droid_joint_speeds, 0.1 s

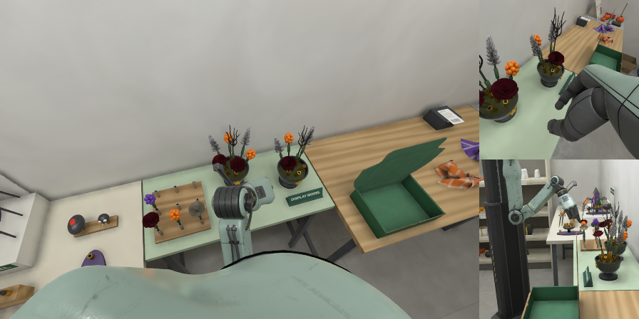R joints -43 -7 141 -26 -104 71, 413 214 265, 13 38 -91, 84 -54 -10, 11, tips 20 34 149, 21 78 150, 8 52 90, -14 49 79. Torso joints 744. Base. Head 33 53. Camera 92 40 936, 50 33 -80, 55 -84 0

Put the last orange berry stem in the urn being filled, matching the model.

[-0.82, -0.16, -0.07, -0.54, -0.09, 0.67, 0.90, 0.000, 0.000, 0.000, 0.000, 0.000, 0.000, 0.000, 0.000, 0.000, 0.000, 0.000, 0.000, 0.000, 0.000, 0.000, 0.00, 0.00, 0.00]
